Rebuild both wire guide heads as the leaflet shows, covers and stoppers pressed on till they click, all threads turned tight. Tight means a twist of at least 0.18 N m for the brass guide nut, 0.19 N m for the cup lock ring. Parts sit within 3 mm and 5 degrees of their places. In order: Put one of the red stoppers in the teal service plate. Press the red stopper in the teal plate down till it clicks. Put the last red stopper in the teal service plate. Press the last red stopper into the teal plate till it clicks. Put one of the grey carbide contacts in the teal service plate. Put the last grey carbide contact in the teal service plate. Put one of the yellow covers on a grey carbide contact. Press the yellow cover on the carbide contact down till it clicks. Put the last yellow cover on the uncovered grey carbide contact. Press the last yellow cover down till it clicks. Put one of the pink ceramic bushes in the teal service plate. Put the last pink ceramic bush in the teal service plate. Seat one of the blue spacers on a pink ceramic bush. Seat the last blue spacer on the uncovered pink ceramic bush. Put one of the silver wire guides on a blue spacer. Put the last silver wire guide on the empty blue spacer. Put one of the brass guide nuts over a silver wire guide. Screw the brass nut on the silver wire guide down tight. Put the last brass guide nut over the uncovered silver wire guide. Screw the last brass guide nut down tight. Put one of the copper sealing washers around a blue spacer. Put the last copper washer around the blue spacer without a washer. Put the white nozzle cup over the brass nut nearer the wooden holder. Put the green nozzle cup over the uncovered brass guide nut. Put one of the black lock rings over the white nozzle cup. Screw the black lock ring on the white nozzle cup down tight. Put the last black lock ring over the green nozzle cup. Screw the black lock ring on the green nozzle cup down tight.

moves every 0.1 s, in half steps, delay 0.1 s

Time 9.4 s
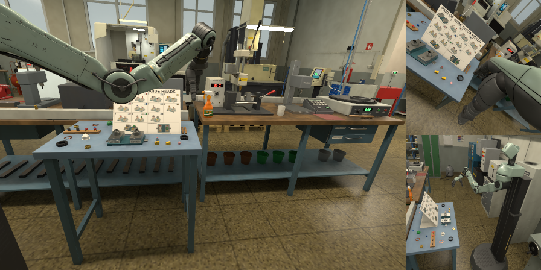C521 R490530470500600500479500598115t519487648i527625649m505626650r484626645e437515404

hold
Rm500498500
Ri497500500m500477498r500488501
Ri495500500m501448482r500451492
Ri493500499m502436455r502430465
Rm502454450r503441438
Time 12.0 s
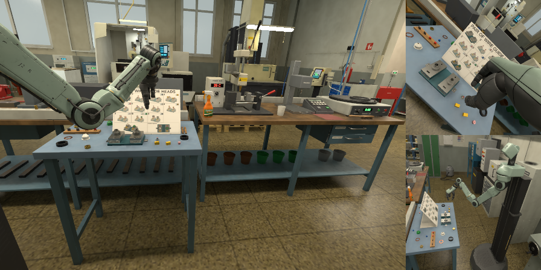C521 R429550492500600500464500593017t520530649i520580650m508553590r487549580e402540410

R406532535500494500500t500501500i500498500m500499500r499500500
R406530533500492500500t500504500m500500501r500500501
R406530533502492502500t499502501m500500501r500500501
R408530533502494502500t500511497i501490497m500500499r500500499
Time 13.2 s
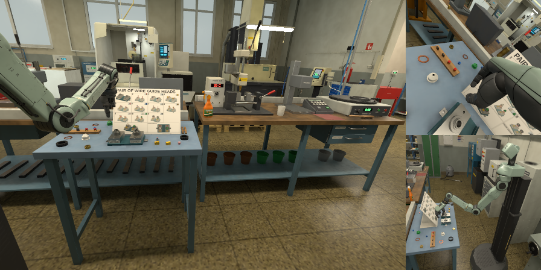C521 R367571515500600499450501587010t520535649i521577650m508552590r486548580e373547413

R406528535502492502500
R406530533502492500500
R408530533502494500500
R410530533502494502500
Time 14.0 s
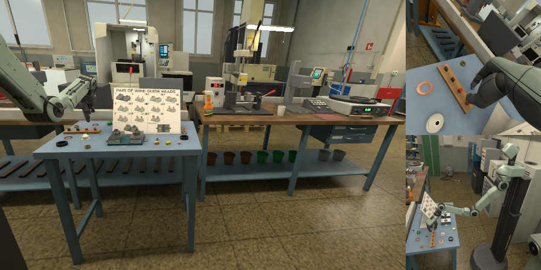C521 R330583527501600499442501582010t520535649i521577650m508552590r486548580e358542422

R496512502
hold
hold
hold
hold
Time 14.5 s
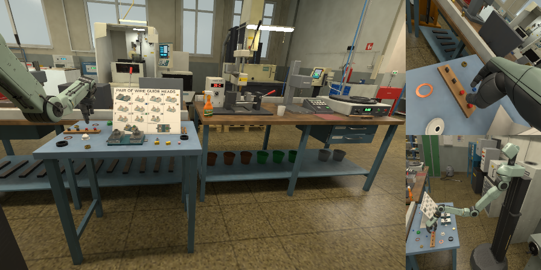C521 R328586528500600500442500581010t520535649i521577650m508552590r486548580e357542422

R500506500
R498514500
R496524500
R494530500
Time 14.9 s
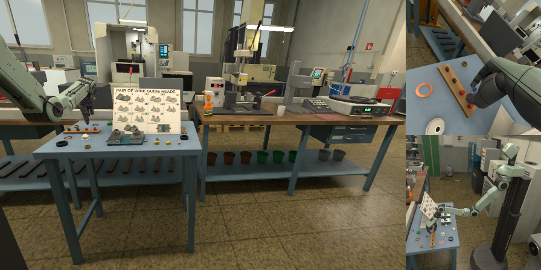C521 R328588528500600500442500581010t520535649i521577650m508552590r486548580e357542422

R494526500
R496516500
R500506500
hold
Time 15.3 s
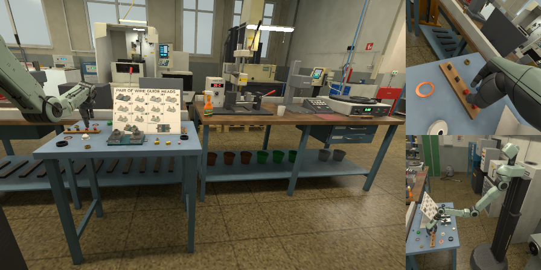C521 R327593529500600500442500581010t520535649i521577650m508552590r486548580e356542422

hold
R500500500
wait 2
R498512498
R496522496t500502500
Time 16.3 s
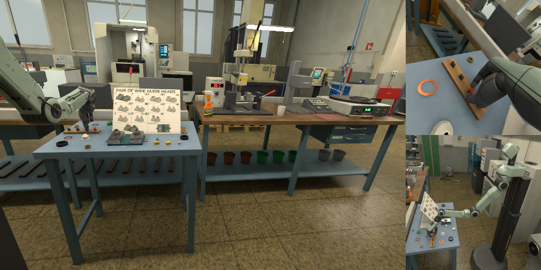C521 R326599528500600500442500581007t520538648i521575649m508552589r486548579e356543421

Rt500503500i500498500m500500499r500500499
Rt500505499i500495499m500500496r500500496
Rt500505499
Rt500499501i500501501m500500502r500500502
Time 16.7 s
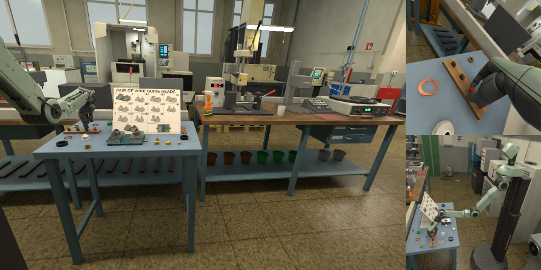C521 R326599527500600500442500581002t520541648i521573650m508552586r487549577e356543420

Rt500498500i500501500
Rt500502499i500497499m500500502r500500501
Rt501506498i501494498m500500496r500500496
Rr500500496
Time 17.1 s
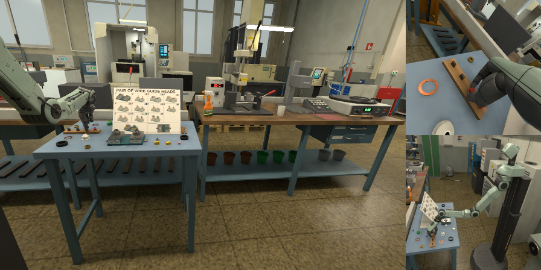C521 R326599527500600500442500581002t520541648i521572649m508552588r487548578e356543420

Rm500500496r500500496
Rm500500496r500500497
Rm500500496r500500497
Rm500500496r500501497
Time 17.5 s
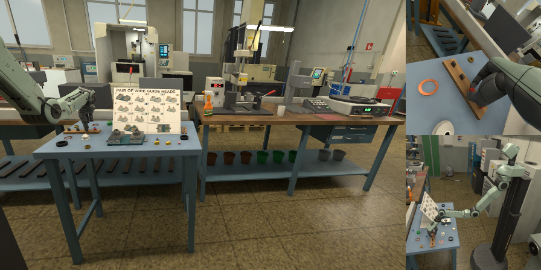C521 R326599527500600500442500581001t520542648i522571649m508552582r487548573e356543420

Rm500500497
hold
R500498500m500501498r500501498
R500490500
R502480500
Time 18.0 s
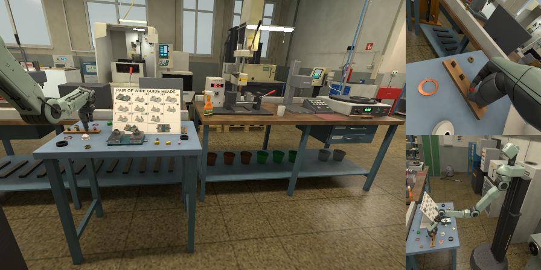C521 R326599527500600500442500581001t520542648i522571649m508552579r487550571e356543420

R510466497500498500500
R524454493500494500500
R551458485500488500500
R575468478500482500500
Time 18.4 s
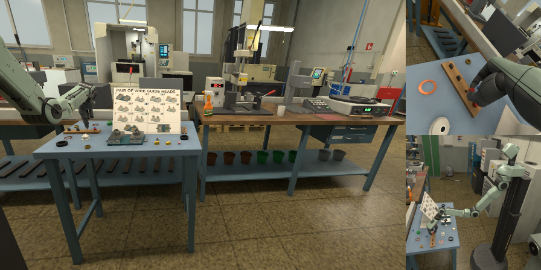C521 R328592527500600500440500580001t520542648i522571649m508553578r487550569e357543420

R591478473500480500500
R595482473498478500500
R595484473498476500500
R595484473498476500500
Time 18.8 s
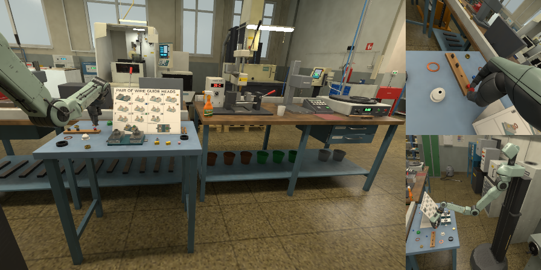C521 R347586521500600501429499571001t520542648i522571649m508553578r487550569e366544419

R595484473498478500500
R595484473498478498500
R591488475498478498500
R583494476498480500500
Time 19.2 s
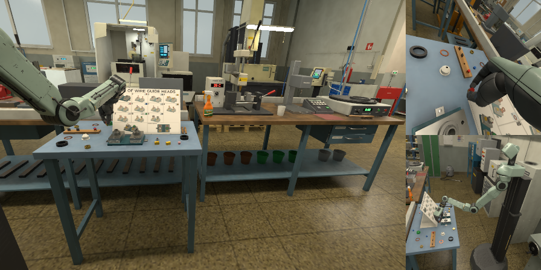C521 R367582515500600501418499557001t520542648i522571649m508553578r487550569e376542420

R563512483498486500500
R541530488498490500500
R520532493
R506522500500498498500
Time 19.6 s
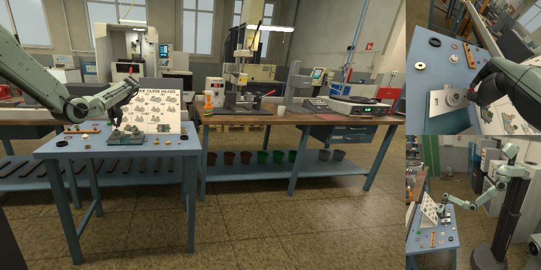C521 R381584512500600501412499548001t520542648i522571649m508553578r487550569e383540421

R500512500
hold
hold
hold
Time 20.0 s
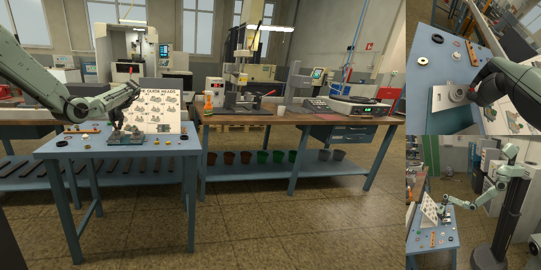C521 R382588511500600500411500546001t520542648i522571649m508553578r487550569e383540421

hold
R502502500
hold
R502502500
R502504500
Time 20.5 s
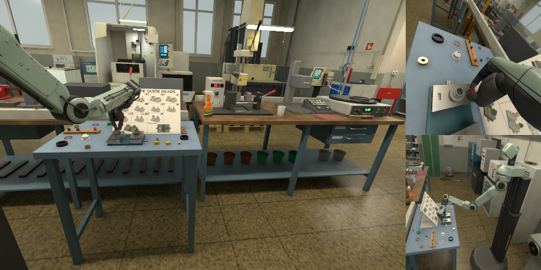C521 R383588511500600500411500546001t520542648i522571649m508553578r487550569e383540421

R500504502
R498504502
R500506502
R500508500
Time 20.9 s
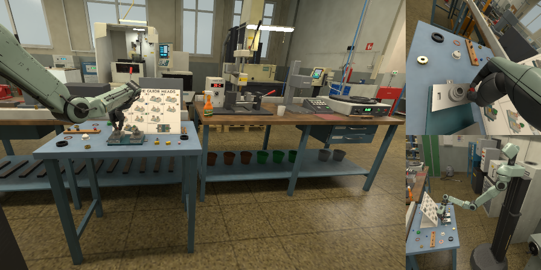C521 R383589511500600500411500547001t520542648i522571649m508553578r487550569e383540421

R500508500
R500508498
hold
R500502500
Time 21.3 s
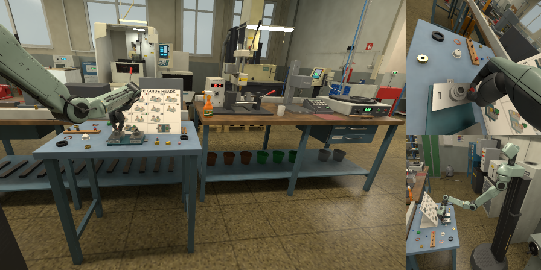C521 R383591511500600500411500546001t520542648i522571649m508553578r487550569e383540421

hold
hold
hold
Rt500502500i500498500
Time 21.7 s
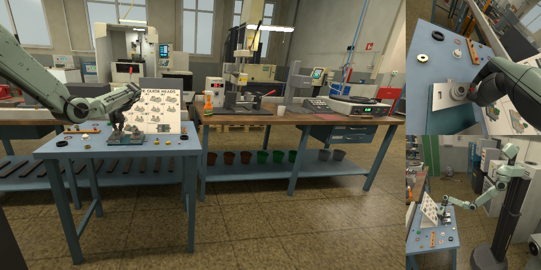C521 R383591511500600500411500546001t520542648i522571649m508553578r487550569e383540421

Rt500501500i500499500
Rt500499500i500501500
hold
Rt500499500i500501500
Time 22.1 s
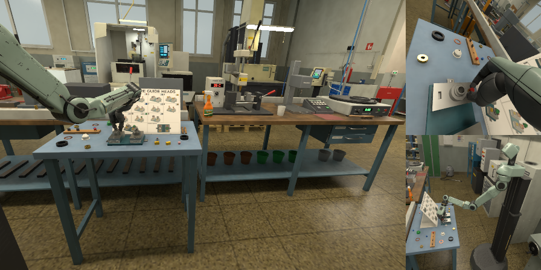C521 R383591511500600500411500546002t520542648i521572650m508553578r487550569e383540421

Rt500498500i500501500
hold
Ri500501500m500500501r500500501
Rt500497500i499502500m500500502r500499505
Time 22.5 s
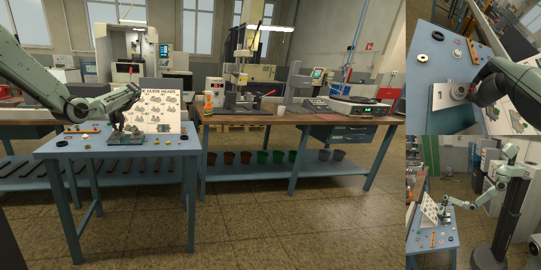C521 R383591511500600500411500547005t520539648i522574650m508553578r487550569e383540421

Ri499502500m500497505r500499507
R500494500t500497501i499502501m500499508r500499507
R500486500m500501506r500499505
R502480498i500501500m500501505r500499504
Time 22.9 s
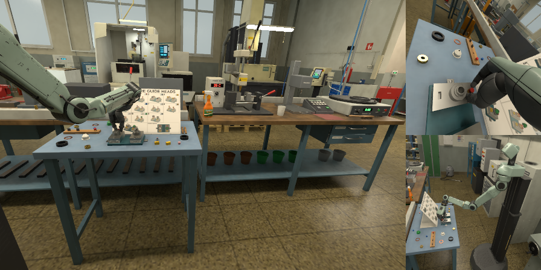C521 R383591511500600500411500547009t519536648i521577650m508551584r487549577e383540421

R508476496t500499500
R516482491m499500503
R521494489
R519508489
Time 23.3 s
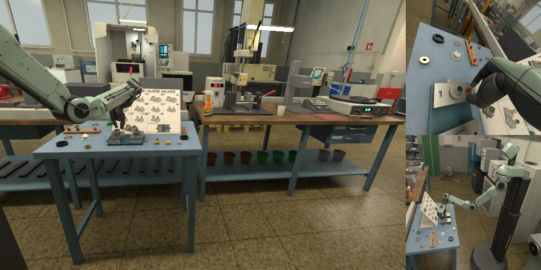C521 R385587510500600500412500547010t519535649i521577650m508552588r487548580e384540421

R510518496m500500501
R502524498
R500530498
R502532500i499501501
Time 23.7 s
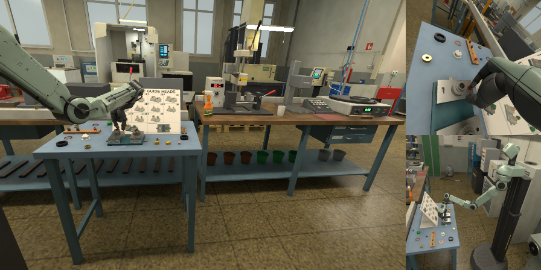C521 R387588509499600501411499546010t519535649i521576649m508552590r487548580e385540420

Ri499502501
R504526498
R504518498i499503502
R502508500
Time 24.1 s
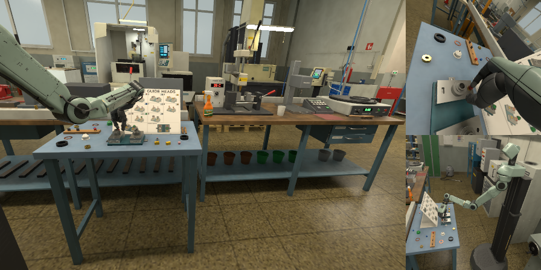C521 R387588509499600502411498546010t519535649i521576649m508552590r487548580e385540420

R500496500i499502501
R492492504
R479492511i500501500
R477502513t500503500i500496499
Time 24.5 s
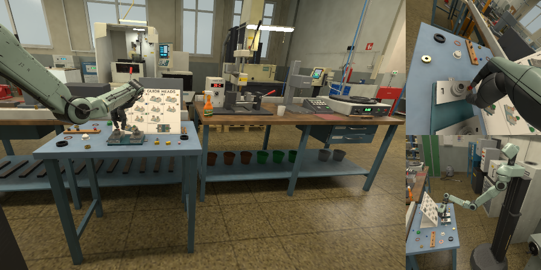C521 R387587509500600500411500547011t519535649i520578651m508552590r487548580e385540420

R482516509i501494499m500500499r500500499
R492524504t500501500i500497499m500500499r500501500
R498522500i500499500m501500500
R500514500t500504499i500496499m500500499r500500499
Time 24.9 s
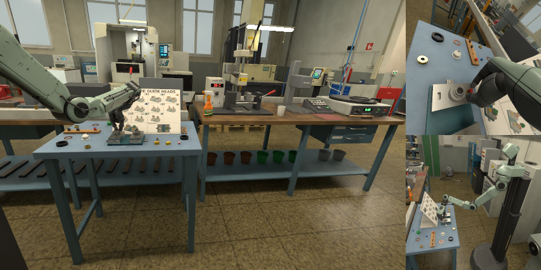C521 R383590511500600500411500546007t519537649i521574650m508553589r487549579e383540421

R500506500t500501500i500501500m500500501r500499500
Rt500502500i500499500m499500500
Rt500499501i500502501m500500501r500500501
Rt500503500
Rt500504500
Rt500505500
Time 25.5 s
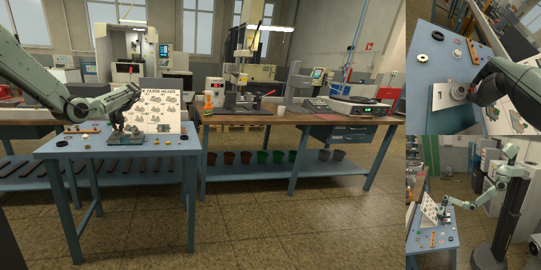C521 R383592511500600500411500546005t519539649i521574650m508552590r487548580e383540421

Rt500504500
Rt500501499i500496499
Rt501504498i501493498m500500498r500500498
Rt501506498i501491498m500499496r500500496
Ri501493498
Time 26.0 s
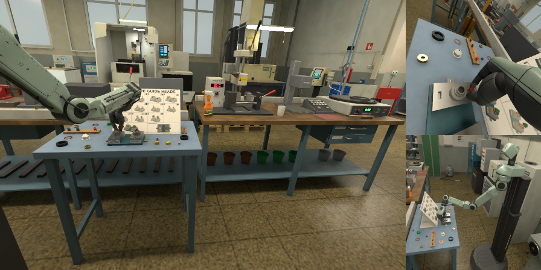C521 R383592511500600500411500547001t520542648i521572650m508552589r487548579e383540421

Rm500500496r500500496
Rt501507498m500500496r500500497
Rm500500496r500500497
Rm500500496r500500497
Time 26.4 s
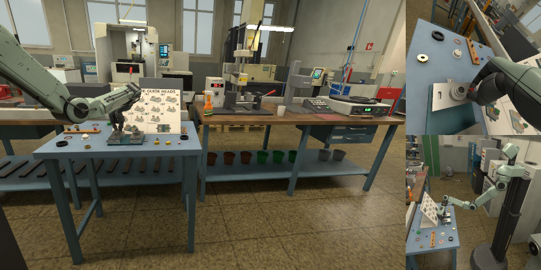C521 R383592511500600500411500546000t520543648i521571650m508552584r487548574e383540421

hold
R500496500m500500496r500501497
R500494500
hold
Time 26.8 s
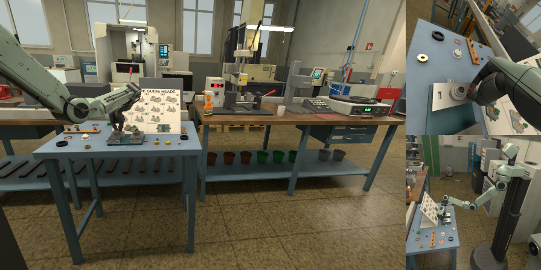C521 R383591511500600500411500547000t520543648i521572650m508552580r487549571e383540421

Rm500501498r500501498
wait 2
Rt500503499i500497499
Rt500501500i500501500m500499501r500499501
Rt500499500
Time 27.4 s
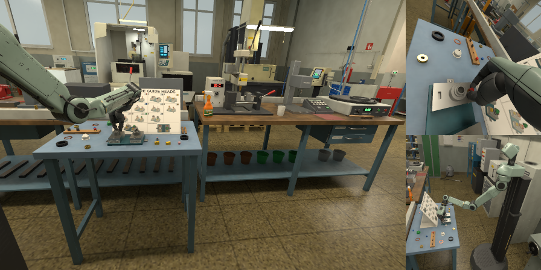C521 R383591511500600500411500546001t520543648i521572650m508553576r487550568e383540421

Rr500500501
Rt500499500i500501500
Rt500499500
Rt500496500i499504500
R500500498i499503500
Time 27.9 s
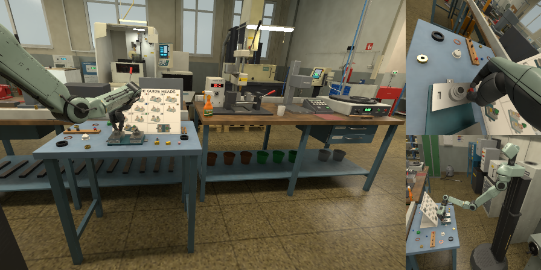C521 R383591512500600500411500546003t520541648i521574650m508552577r487550569e383540421

Rt500496500m500500502r500499504
Rm500500508r500499507
Rt500498500r500499507
Rm500500505r500500506
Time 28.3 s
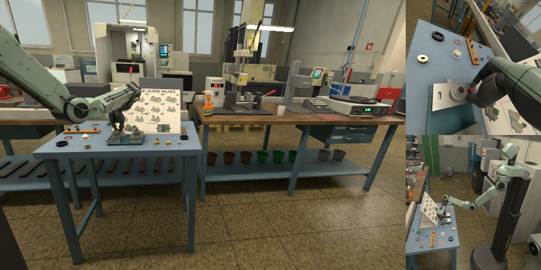C521 R383591511500600500411500547009t519536648i521577650m508552582r487549574e383540421

Rm500500503
Rm499500503
Rr500500501
R500496500m500500503
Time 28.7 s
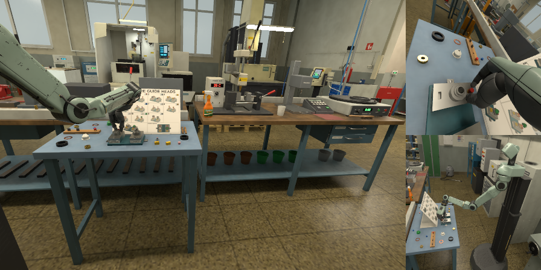C521 R383591511500600500411500546009t519536648i521577650m508552587r487549579e383540421

R500486500m500501502
R494474502
R486464507
R467470514
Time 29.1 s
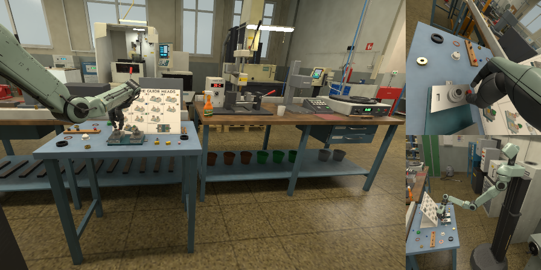C521 R382587512500600500411500547010t519536648i521577650m508553589r487549579e383540421

R443486525
R426502532
R416512536
R412516538
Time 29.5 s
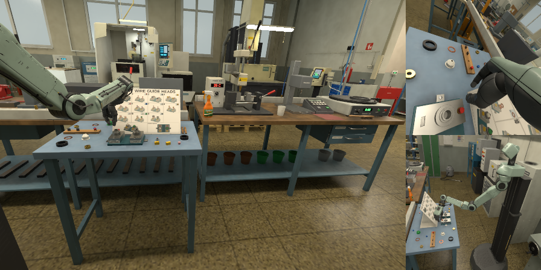C521 R369585517500600500411500546010t519536648i521577650m508553589r487549579e379538425

R412514538
R416514536
R418514536
R428516532
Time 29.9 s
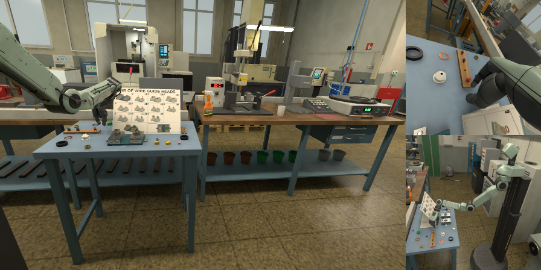C521 R350588526501600499411501546010t519536648i521577650m508553589r487549579e371535430

R443516525
R463518516
R484516507
R496512500
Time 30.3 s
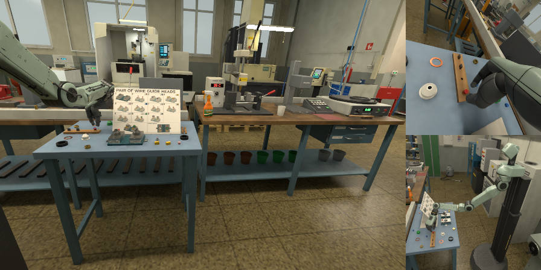C521 R339592531501600500411501546010t519536648i521577650m508553589r487549579e365530435

R500506500
hold
hold
hold
hold
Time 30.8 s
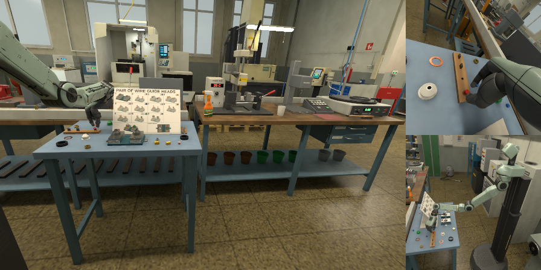C521 R339593531500600500411500546010t519536648i521577650m508553589r487549579e365530435

R500510498
R500522496t500501500i500498500
R498528494
R498524494t501505499i501494499m500500498r500500498
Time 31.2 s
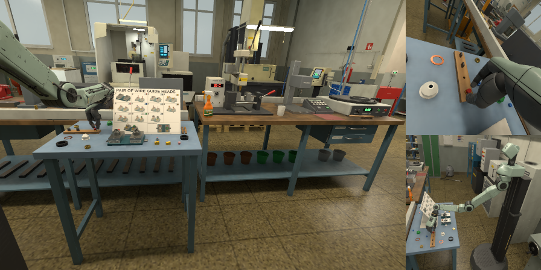C521 R339595530500600500411500546010t519536648i521576650m508553589r487549579e365530435

R498514496t500502500i500499500m500500501r500500501
Rt500502500i500497500m500499500r499500500
Rt500504499i501495499m500500497r500500497
Rt500503499i501496499m500500496
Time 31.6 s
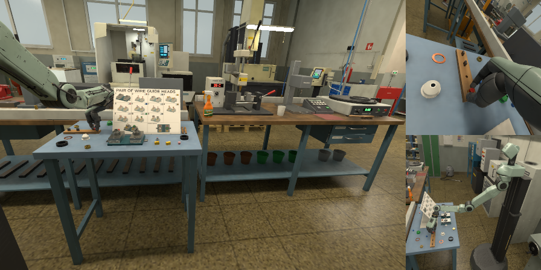C521 R338599529500600500411500546004t520539648i521572650m508552589r486549579e364531435

Rt500504499i501495499m500500496r500500496
Rm500500496r500500497
Rt500504499m500500496r500500497
Rm500500496r500501497
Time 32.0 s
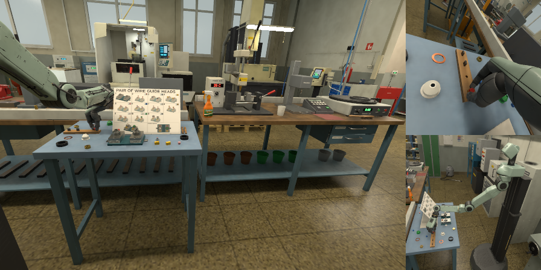C521 R338599530500600500411500546002t520540648i522570650m508552584r487549574e364531435

Rt500505499m500500496r500501497
Rr500501497
R500498500t501504499i501495498m500501498r500501498
R500490500
